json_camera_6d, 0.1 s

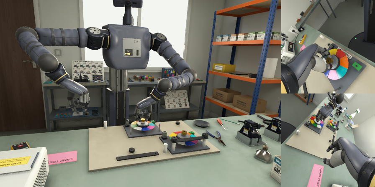R -261 66 751, -3 97 24, 99 0 15, 14, tips 15 27 124, 15 68 125, 6 44 74, -10 40 66, -21 39 60. L 15 140 958, -2 97 24, 100 4 -7, 17, tips 16 -32 124, 24 -63 125, 6 -65 125, -10 -40 63, -21 -39 57. Base. Camera 444, 3 -97 -24
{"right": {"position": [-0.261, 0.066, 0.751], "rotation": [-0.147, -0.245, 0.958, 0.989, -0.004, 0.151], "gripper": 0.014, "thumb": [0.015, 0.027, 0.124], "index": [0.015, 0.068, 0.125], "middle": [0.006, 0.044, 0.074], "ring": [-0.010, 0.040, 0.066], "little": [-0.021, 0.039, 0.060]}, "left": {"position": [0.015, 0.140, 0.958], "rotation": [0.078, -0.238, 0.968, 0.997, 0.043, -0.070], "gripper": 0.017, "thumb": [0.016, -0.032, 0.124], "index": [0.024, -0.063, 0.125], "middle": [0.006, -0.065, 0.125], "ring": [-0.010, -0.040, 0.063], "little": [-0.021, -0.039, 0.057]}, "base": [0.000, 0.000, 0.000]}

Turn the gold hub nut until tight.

{"right": {"position": [-0.261, 0.066, 0.751], "rotation": [-0.147, -0.245, 0.958, 0.989, -0.004, 0.151], "gripper": 0.014, "thumb": [0.015, 0.027, 0.125], "index": [0.015, 0.068, 0.125], "middle": [0.006, 0.043, 0.074], "ring": [-0.010, 0.040, 0.066], "little": [-0.021, 0.039, 0.060]}, "left": {"position": [0.014, 0.139, 0.957], "rotation": [0.563, -0.184, 0.806, 0.826, 0.163, -0.540], "gripper": 0.002, "thumb": [0.016, -0.046, 0.120], "index": [0.022, -0.055, 0.123], "middle": [0.006, -0.058, 0.123], "ring": [-0.010, -0.040, 0.061], "little": [-0.020, -0.040, 0.055]}, "base": [0.000, 0.000, 0.000]}
